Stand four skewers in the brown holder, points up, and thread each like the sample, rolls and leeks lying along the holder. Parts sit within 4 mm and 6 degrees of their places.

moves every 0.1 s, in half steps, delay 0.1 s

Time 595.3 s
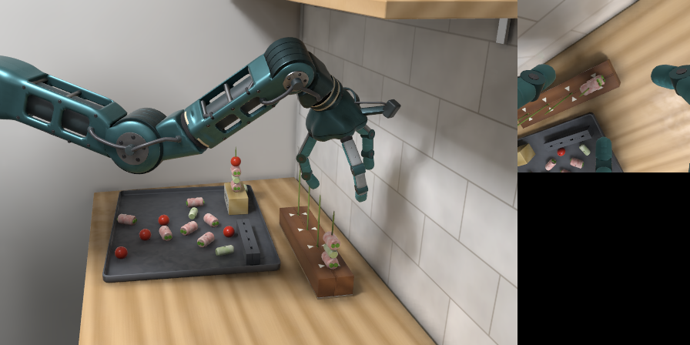C520 R537577467526596512429527435100t500441652i550529652m449529652e452559457

hold
hold
hold
hold
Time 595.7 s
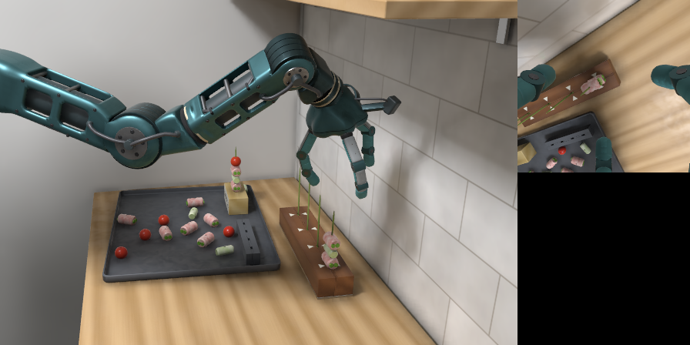C520 R537576467526596512429527435100t500441652i550529652m449529652e452557458

R495506504t500501500i498499500m502499500
R487518508500498500500t500506500i493496500m506496500
R468544519499494502500t500511500i489494500m510494500
R447566532498492503500t500510500i489494500m510494500
R425572546499488504500t500510500i489494500m510494500
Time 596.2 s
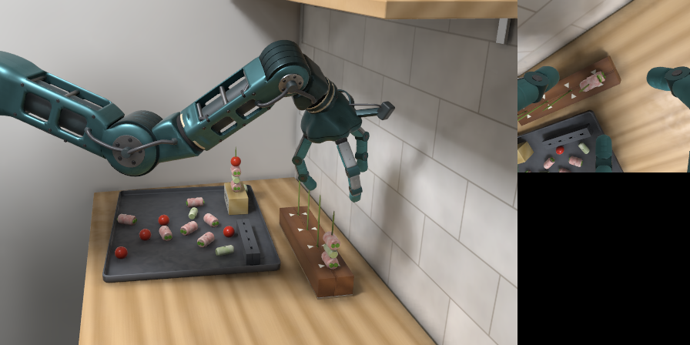C520 R534581469525596512430527433088t500447653i545526652m454526652e450562459

R410558555499484504500t500511500i490494500m510494500
R400534558498482503500t500512500i490494500m510494500
R399514560497482505500t500512500i490494500m510494500
R399504560498484506500t500512500i491495500m511494500
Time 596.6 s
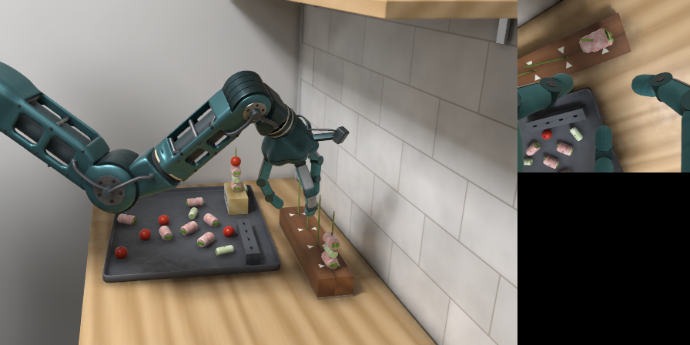C520 R515593480522597513437525426060t500461653i532519652m466520653e438580464

R399500560498484506500t500503499i496498499m504498499
R399500560497482508500t500501500i499500500m501499500
R399498560497482508500t500501500i500500501m501500500
R399498560500482507500t500506499i496498499m506497499
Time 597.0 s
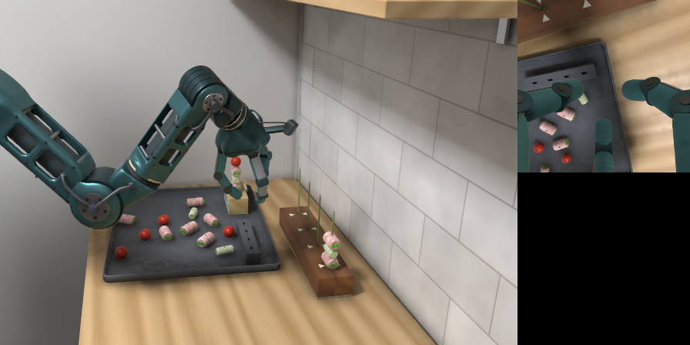C520 R494593493517598514446521418043t500469652i525514652m474515652e429590470

R398500561500482507500t500501500i499499500m501499500
R398506561498484506500t500501500i498499500m502499500
R399514560498484506500t500504499i495497498m505497498
R399538560497482508500t500501500i499500500m501499500
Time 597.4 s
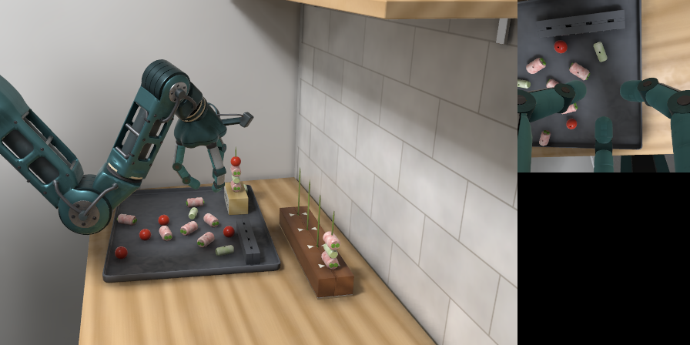C520 R472594506513598514456519412038t500472652i524514652m476514652e421596477

R401564561497482508500t500504499i496497498m505497498
R401584561498482506500t500499501i502501501m498501501
R403592558499484504500t500499501i502501501
R417590548499486504500
